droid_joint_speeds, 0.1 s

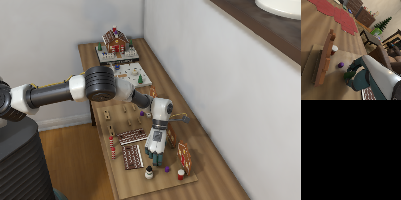R joints -39 126 83 115 -78 161, 365 -619 36, 0 0 -100, -94 -34 0, 16, tips 15 31 124, 24 62 125, 6 61 125, -10 40 60, -21 39 55. Torso joints 185. Base. Camera -347 -996 955, 68 41 -60, 54 -84 3

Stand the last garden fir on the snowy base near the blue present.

[0.11, -0.04, 0.04, -0.05, -0.09, 0.01, 0.99, 0.001, 0.000, -0.009, 0.000, 0.000, 0.000, 0.000, 0.000, 0.000, 0.000, 0.000, 0.000, -0.001, 0.010, -0.005, 0.000, 0.000, 0.000, 0.00]
